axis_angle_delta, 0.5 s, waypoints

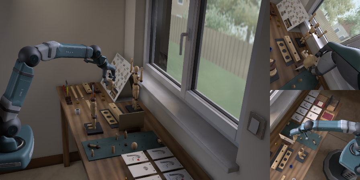R 585 306 335, 5 -5 -100, 82 57 1, 19, tips 15 24 124, 15 70 125, 6 45 63. Base. Camera 342 -1376 1004, 21 90 -39, 98 -21 4

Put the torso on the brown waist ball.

position: -9.0 4.4 2.7; rotation: 0.03 0.01 1.00 8.3; gripper: 0.3; thumb: 0.1 1.6 -0.4; index: 0.2 -1.5 -0.3; middle: 0.0 0.0 0.0
